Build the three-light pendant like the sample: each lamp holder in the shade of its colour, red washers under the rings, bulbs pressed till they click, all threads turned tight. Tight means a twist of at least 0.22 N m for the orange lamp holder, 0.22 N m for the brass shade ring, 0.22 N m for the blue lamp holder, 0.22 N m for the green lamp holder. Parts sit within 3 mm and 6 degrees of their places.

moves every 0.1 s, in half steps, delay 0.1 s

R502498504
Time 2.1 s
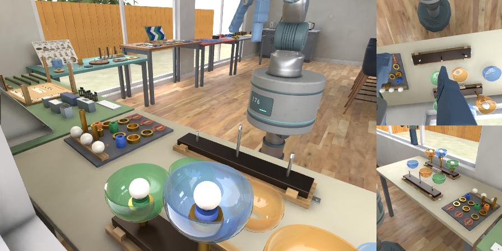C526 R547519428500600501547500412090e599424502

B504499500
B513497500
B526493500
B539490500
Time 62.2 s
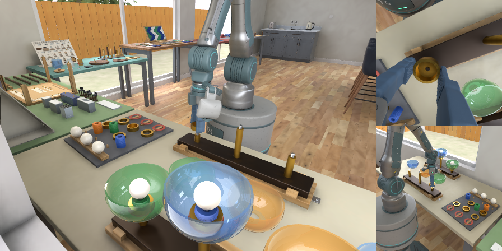C526 R510598437500600500524500403052e543459487

R501502501
R500500503
hold
hold
hold
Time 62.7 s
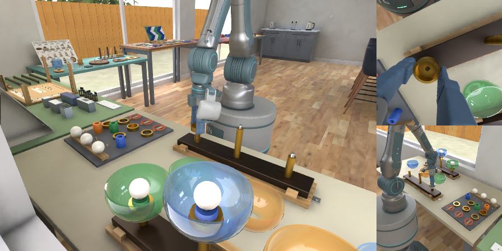C526 R510599437500600500524500403052e542459486

R501500501
R501504501
R500506503
R499506501
R500506500
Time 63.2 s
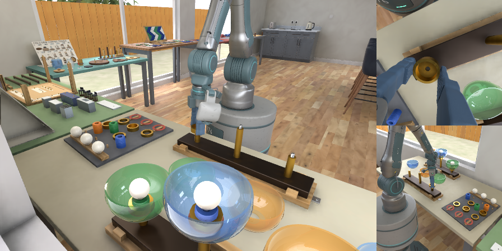C526 R510600437500600500524500403052e542460485

R501506501
R500506503
R500506503
R501506501
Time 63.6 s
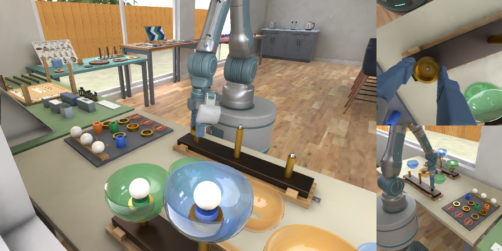C526 R510602436500600500524500403052e540461484

R501506501
R500506503
R500506503
R501504501
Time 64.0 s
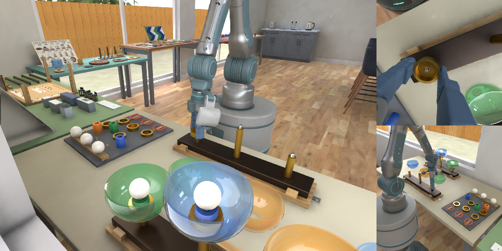C526 R510604436500600500524500403052e539461482

hold
R500498503
hold
hold
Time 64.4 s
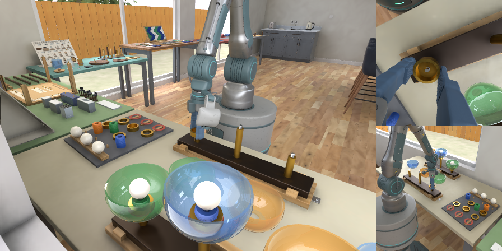C526 R510604436500600500524500403052e539461482

hold
hold
hold
R503498503500500500512
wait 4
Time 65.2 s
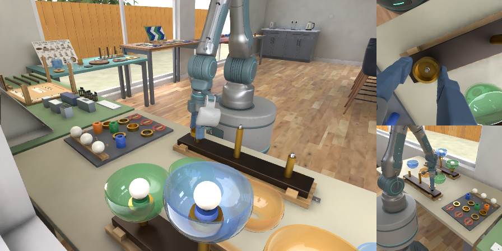C526 R510604436500600500524500403065e540461482

hold
R501486501
R501466499
R494450503
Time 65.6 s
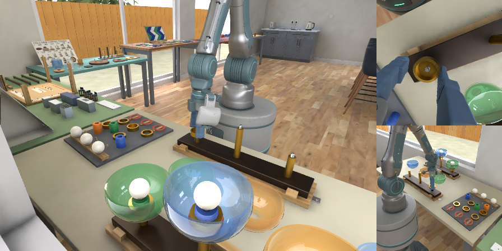C526 R510602436500600500524500403064e540461483

R480448512
R457462528
R427482544
R409498554
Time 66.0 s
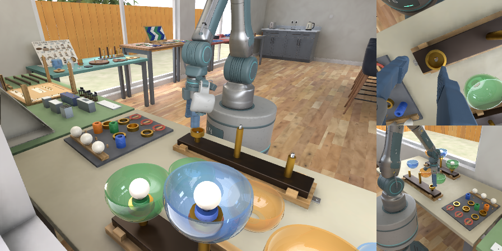C526 R503594440500600500525500403064e543458490

R404508557
R405514559
R404518557
R404520557
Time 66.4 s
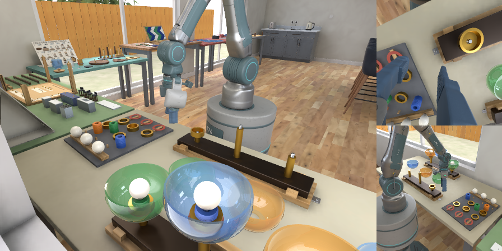C526 R483596452501600499524499403064e534460492

R404522557
R405522559
R406524557
R405524556
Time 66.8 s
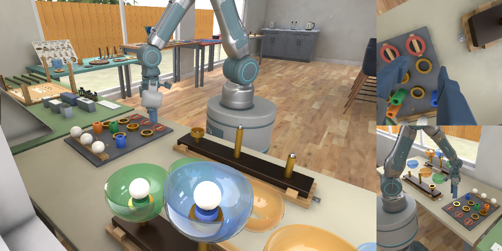C526 R461601464501600499524499403064e520465493

R406526554
R415528551
R430528541
R454526528
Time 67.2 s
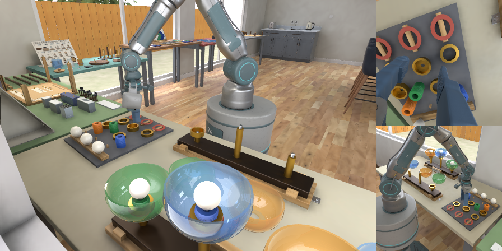C526 R442607475501600499524499403064e505472495

R480524512
R496518502
R501510499
R503504500
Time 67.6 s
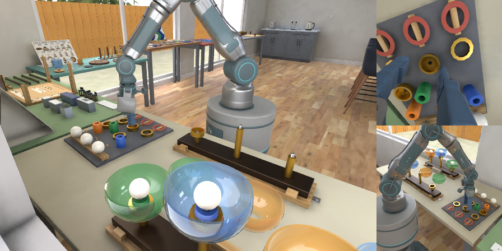C526 R438612477501600500524500403064e499476496

R503502500
hold
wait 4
R503498497
hold
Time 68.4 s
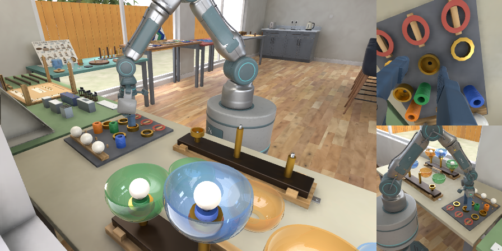C526 R438612477500600500524500403064e499476496

hold
hold
R504516498
R507534498
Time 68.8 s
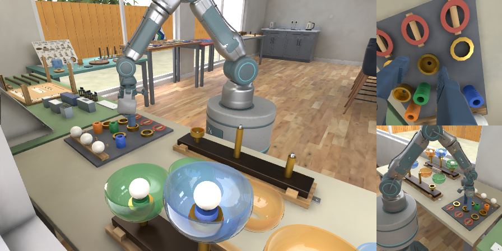C526 R438613477500600500524500403064e499477495

R506534500
R501520501
R500510503
R500504503
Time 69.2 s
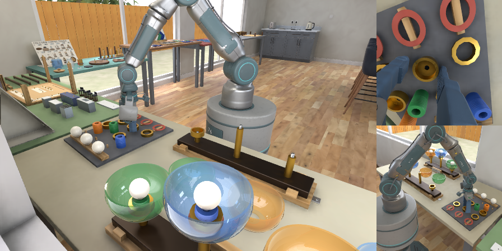C526 R438620477500600500524500403064e495480494

hold
hold
R503498500
hold
R503498500500500500480
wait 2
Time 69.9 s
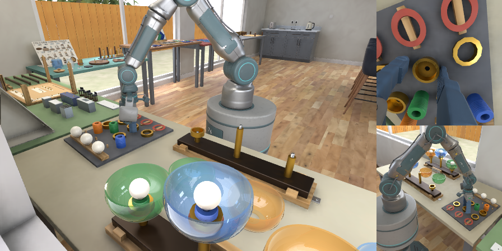C526 R438620477500600500524500403064e495480494

hold
R501494501
R504480498
R511462494500500500490
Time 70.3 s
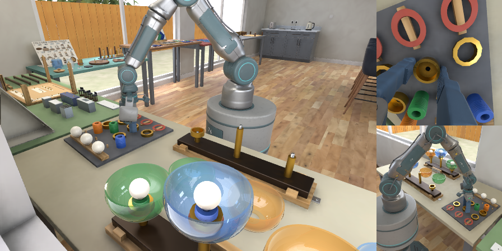C526 R438620477500600500524500403052e495480494

R535450478
R560446461
R575448450
R582452446
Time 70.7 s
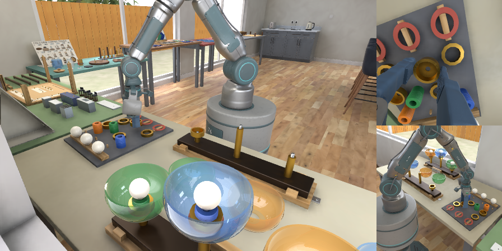C526 R445611473500600500524500403052e504473494

R584456445
R585458443
R586458442
R588460443
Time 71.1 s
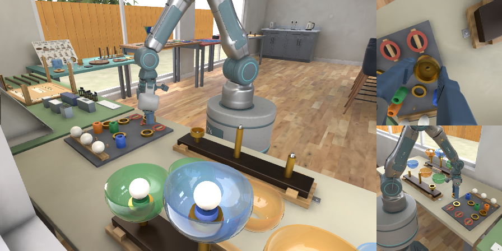C526 R463601461500600500524500403052e519465491

R588462443
R587462444
R587462444
R588464443
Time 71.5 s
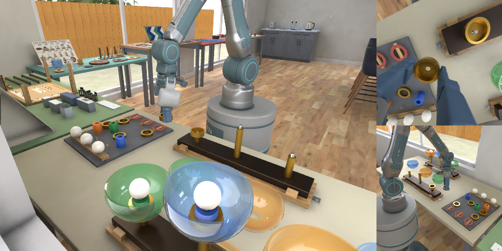C526 R482593448499600500524501403052e533460491

R586464442
R586464442
R588464443
R588464443
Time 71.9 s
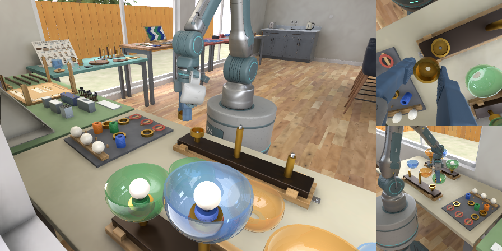C526 R500586436499600501524501403052e544458492

R586464442
R588466443
R589468442
R589468442
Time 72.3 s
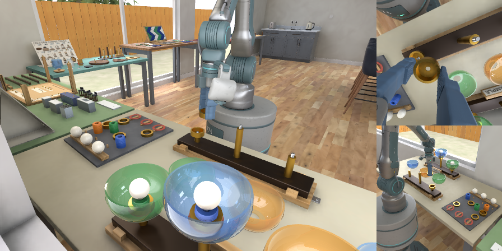C526 R519579423499600501524501403052e551457493

R589470442
R589472442
R589476442
R589480442
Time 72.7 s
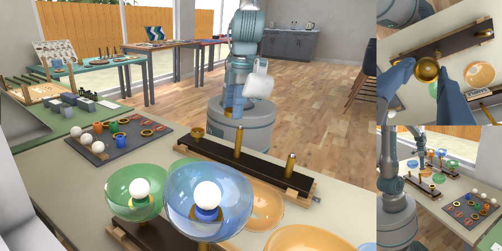C526 R538572411499600501524501403052e555457489

R591486440
R592492439
R591504440
R589516442
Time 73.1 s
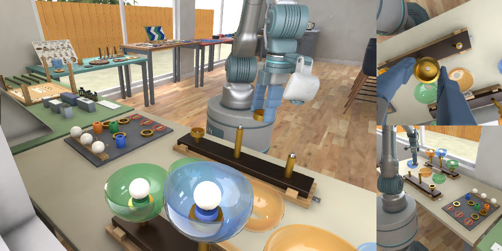C526 R558570398499600501524501403052e559460481

R578540447
R564560456
R540566472
R520558488
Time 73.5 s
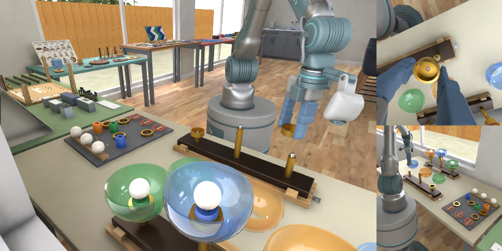C526 R575578386499600501524501403052e565465468

R506542497
R501524501
R500512503
R501506501
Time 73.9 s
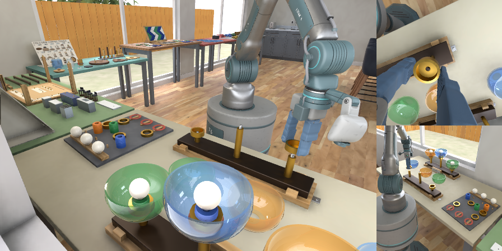C526 R577588385500600500524500403052e567469462

hold
R501500501
R500498503
hold
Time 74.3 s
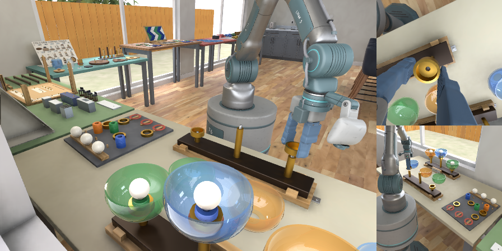C526 R577589385500600500524500403052e567469461

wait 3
R499498504
hold
R500496506
R502496504
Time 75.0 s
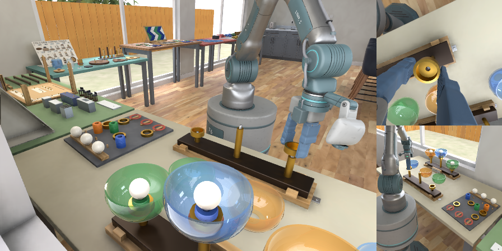C526 R577590385500600500524500403052e567469462

hold
hold
R501500501
R501504501
R501506501
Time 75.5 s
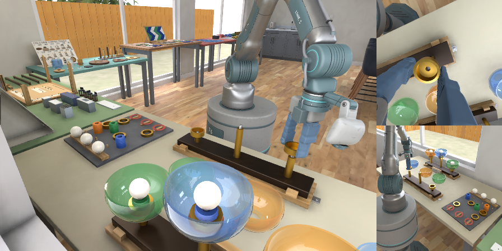C526 R577590385500600500524500403052e567469461

R500508503
R500508503
R500508503
R500506503
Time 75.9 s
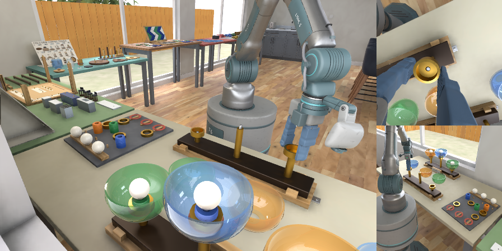C526 R577592385500600500524500403052e567470460

R500506503
R501508501
R501508501
hold
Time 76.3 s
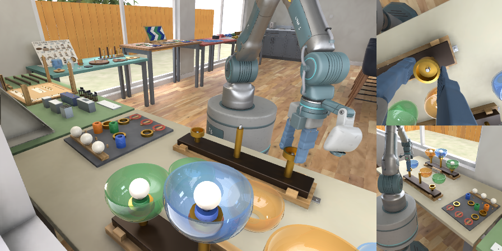C526 R577594385500600500524500403052e567470459

R502504504
R500498503
hold
hold
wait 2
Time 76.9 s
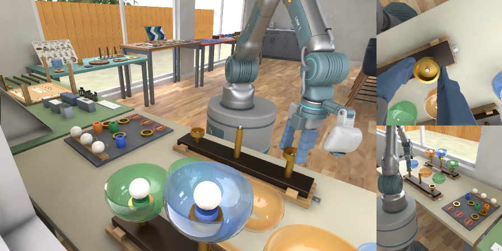C526 R577594385500600500524500403052e567470459

hold
R502498504500500500512
hold
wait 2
R501486501
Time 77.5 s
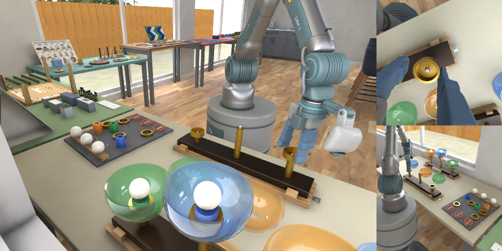C526 R577594385500600500524501403064e567470459

R501464499
R494442503
R480426515499494499500
R458430529499490499500
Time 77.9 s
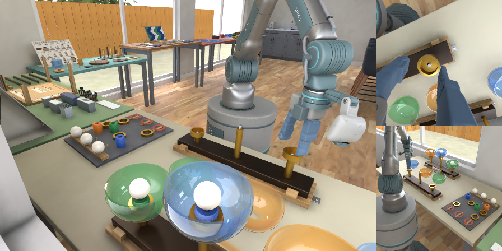C526 R576586385500600500525500403064e567468462

R433448547500488500500
R418468557501486501500
R412482560500484503500
R411492558500482503500
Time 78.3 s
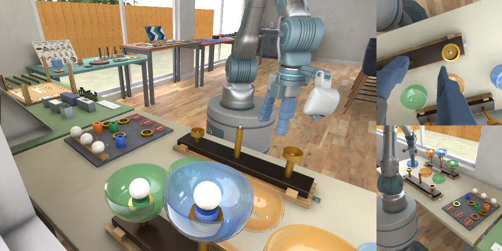C526 R561576395501600500535500406064e561462475

R409498560501482501500
R411502561501482501500
R409504563501480501500
R409508563501480501500
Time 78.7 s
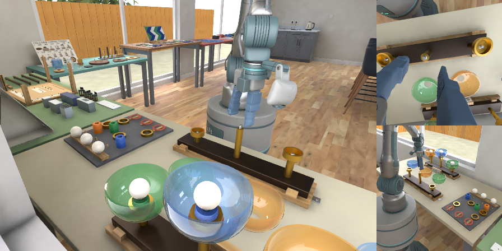C526 R541576407501600500547499412064e555458485

R409510560500480503500
R409512560500478503500
R409512560500478503500
R408514561501478501500
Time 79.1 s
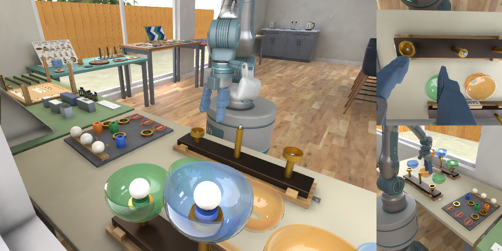C526 R522578420501600499561499421064e551457491

R408516561501476501500
R411518561502476504500
R411518561502478504500
R409518560500478503500
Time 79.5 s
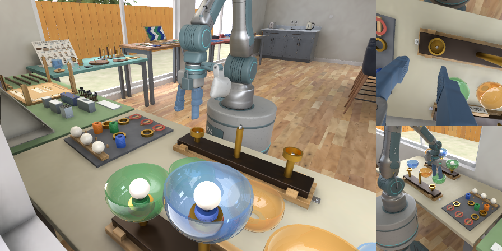C526 R502582433501600499574499433064e546457493

R408518558501476501500
R409518560503476503500
R409520560502478504500
R409520560500478503500
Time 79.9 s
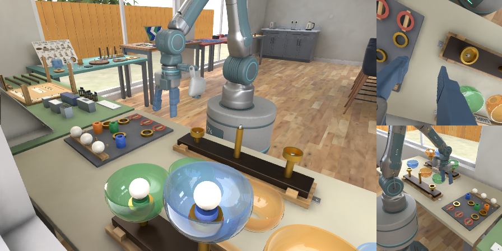C526 R482587445501600500585499447064e537459493

R409520560501478501500
R409520560503478503500
R409520560503478503500
R409522560500478503500
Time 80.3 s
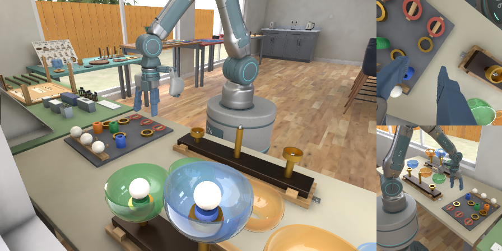C526 R463591458501600500592499461064e526462493

R409522560500480503500
R411522558501480501500
R411524558503482503500
R411526558503482503500
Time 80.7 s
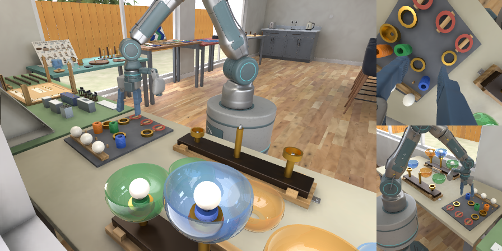C526 R443596470501600499597499476064e512468495

R411526558501482501500
R412530557500484503500
R413532556500486503500
R426534548501488501500
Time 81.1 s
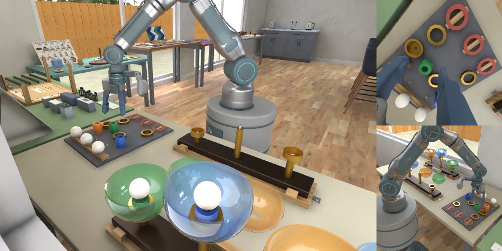C526 R424603483501600499599499489064e498476499

R443536537501490501500
R465532522
R486524509502498504500
R500516500
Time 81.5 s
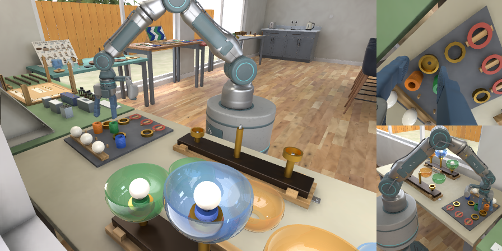C526 R413610490501600499600499495064e487485502

R503508497
R501502499500500500500
R501500499
R503500500
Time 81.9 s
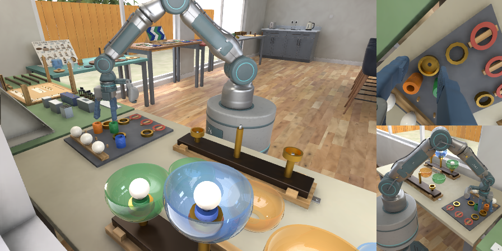C526 R413612490500600500600500495064e486487502

hold
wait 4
R503496497
R504496496
hold
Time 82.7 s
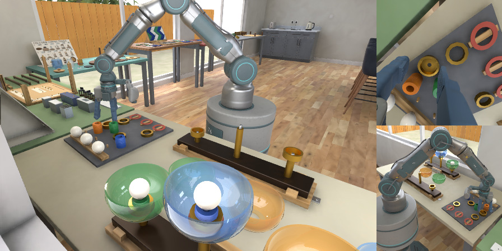C526 R413612490500600500600500495064e486487502

hold
hold
R503518500
R504536501
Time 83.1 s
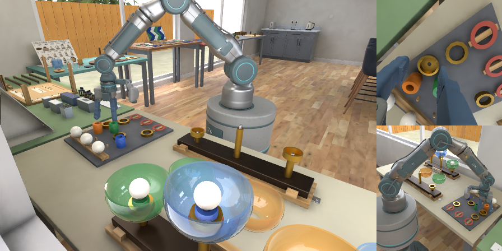C526 R413613489500600500600500495064e486487502

R503534500
R500520500
R500510500
R500506500
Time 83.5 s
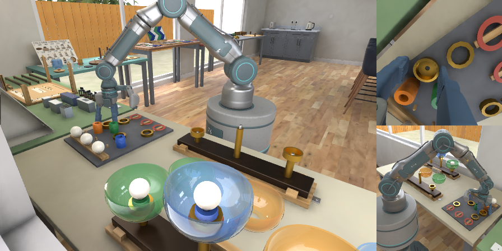C526 R413620490500600500600500495064e483490501

hold
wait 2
R501496499500500500480
hold
hold
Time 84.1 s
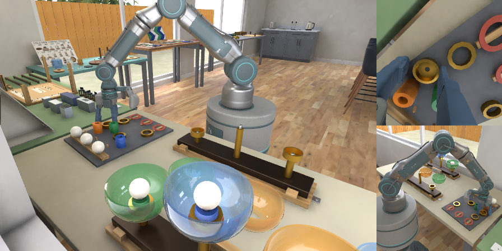C526 R413620490500600500600500495064e482491501

hold
hold
hold
R503488500
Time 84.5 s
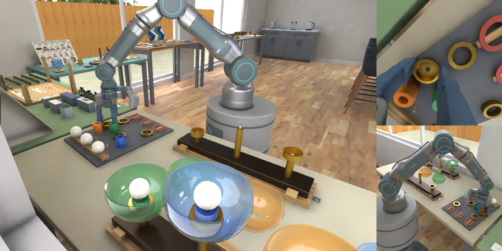C526 R413620490500600500600500495052e482491501

R503470500
R503450500
R504440498
R515438484
